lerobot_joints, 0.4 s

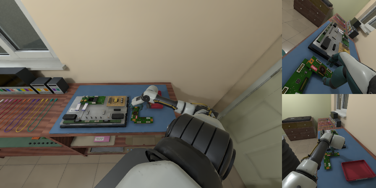R joints -13 54 113 67 -57 -27, 378 -354 76, 1 0 -100, 75 66 0, 41, tips 15 19 124, 24 75 125, 6 75 125, -10 41 61, -22 40 55. Torso joints 409. Base. Head -46 46. Camera 50 -64 713, 48 -50 -72, -72 -70 0
{"j1.pos": -13.3, "j2.pos": 53.8, "j3.pos": 113.4, "j4.pos": 67.1, "j5.pos": -56.6, "j6.pos": -27.3, "grip.pos": 43, "thumb_x.pos": 15.2, "thumb_y.pos": 19.4, "thumb_z.pos": 124.2, "index_x.pos": 23.8, "index_y.pos": 75.4, "index_z.pos": 125.2, "middle_x.pos": 6.2, "middle_y.pos": 75.5, "middle_z.pos": 125.0, "ring_x.pos": -9.6, "ring_y.pos": 40.9, "ring_z.pos": 60.6, "little_x.pos": -21.8, "little_y.pos": 40.0, "little_z.pos": 54.6, "t1.pos": 409.5, "forward.pos": 0.0, "left.pos": 0.0, "turn_left.pos": 0.0, "pan.pos": -45.7, "tilt.pos": 45.8}

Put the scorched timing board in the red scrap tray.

{"j1.pos": -11.7, "j2.pos": 51.6, "j3.pos": 112.6, "j4.pos": 66.2, "j5.pos": -59.4, "j6.pos": -27.4, "grip.pos": 57, "thumb_x.pos": 14.8, "thumb_y.pos": 9.7, "thumb_z.pos": 124.6, "index_x.pos": 23.8, "index_y.pos": 83.7, "index_z.pos": 125.5, "middle_x.pos": 6.3, "middle_y.pos": 84.1, "middle_z.pos": 125.4, "ring_x.pos": -9.6, "ring_y.pos": 40.5, "ring_z.pos": 64.3, "little_x.pos": -20.9, "little_y.pos": 39.4, "little_z.pos": 58.0, "t1.pos": 409.4, "forward.pos": 0.0, "left.pos": 0.2, "turn_left.pos": 0.0, "pan.pos": -45.7, "tilt.pos": 45.8}
